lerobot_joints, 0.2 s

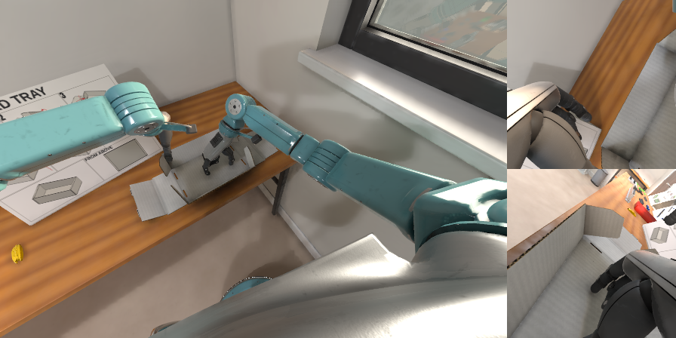R joints 57 10 -39 63 69 -84 -69, 533 -51 16, 0 0 -100, -15 99 0, 47, tips 16 5 124, 15 90 125, 6 44 74. L joints 92 22 -90 97 44 -83 70, 573 70 139, 3 15 -99, -100 8 -1, 55, tips 15 1 124, 15 -94 125, 6 -43 74. Torso joints 263. Base. Camera 151 -27 527, 53 -21 -82, -37 -93 0
{"right_j1.pos": 56.6, "right_j2.pos": 10.0, "right_j3.pos": -39.4, "right_j4.pos": 63.5, "right_j5.pos": 69.0, "right_j6.pos": -84.4, "right_j7.pos": -68.8, "right_grip.pos": 49, "right_thumb_x.pos": 16.4, "right_thumb_y.pos": 4.7, "right_thumb_z.pos": 123.7, "right_index_x.pos": 15.0, "right_index_y.pos": 90.2, "right_index_z.pos": 125.0, "right_middle_x.pos": 6.0, "right_middle_y.pos": 43.6, "right_middle_z.pos": 74.2, "left_j1.pos": 92.0, "left_j2.pos": 21.6, "left_j3.pos": -90.0, "left_j4.pos": 96.5, "left_j5.pos": 44.4, "left_j6.pos": -83.3, "left_j7.pos": 70.4, "left_grip.pos": 58, "left_thumb_x.pos": 15.4, "left_thumb_y.pos": 1.4, "left_thumb_z.pos": 124.1, "left_index_x.pos": 15.4, "left_index_y.pos": -94.4, "left_index_z.pos": 125.3, "left_middle_x.pos": 6.1, "left_middle_y.pos": -43.4, "left_middle_z.pos": 74.2, "t1.pos": 263.2, "forward.pos": 0.0, "left.pos": 0.0, "turn_left.pos": 0.0}

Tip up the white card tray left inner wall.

{"right_j1.pos": 56.2, "right_j2.pos": 9.6, "right_j3.pos": -39.7, "right_j4.pos": 61.6, "right_j5.pos": 68.7, "right_j6.pos": -83.5, "right_j7.pos": -70.2, "right_grip.pos": 33, "right_thumb_x.pos": 14.7, "right_thumb_y.pos": 16.0, "right_thumb_z.pos": 123.7, "right_index_x.pos": 15.0, "right_index_y.pos": 85.9, "right_index_z.pos": 125.5, "right_middle_x.pos": 6.0, "right_middle_y.pos": 43.6, "right_middle_z.pos": 74.6, "left_j1.pos": 92.2, "left_j2.pos": 18.3, "left_j3.pos": -91.2, "left_j4.pos": 89.3, "left_j5.pos": 42.9, "left_j6.pos": -75.2, "left_j7.pos": 60.5, "left_grip.pos": 57, "left_thumb_x.pos": 15.4, "left_thumb_y.pos": 1.5, "left_thumb_z.pos": 124.1, "left_index_x.pos": 15.4, "left_index_y.pos": -94.6, "left_index_z.pos": 125.2, "left_middle_x.pos": 6.1, "left_middle_y.pos": -43.4, "left_middle_z.pos": 74.3, "t1.pos": 262.5, "forward.pos": 0.0, "left.pos": -0.1, "turn_left.pos": 0.0}
